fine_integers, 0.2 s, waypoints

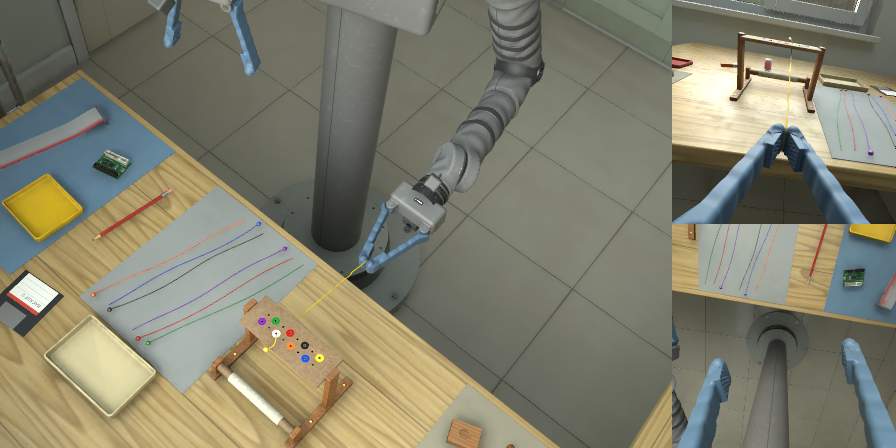R 400 -115 1137, 0 0 -100, 3 -100 0, 124. L 481 215 852, 94 -30 -18, -31 -95 0, 0. Camera 1122 346 1937, -53 -16 -83, -39 92 7
39953,-11505,113675,-31388,-403,19,12400,48077,21464,85203,22439,-3563,18748,0

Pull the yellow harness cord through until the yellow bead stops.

39955,-11500,113680,-31402,-404,11,12400,46181,22022,85034,22399,-3564,18769,0
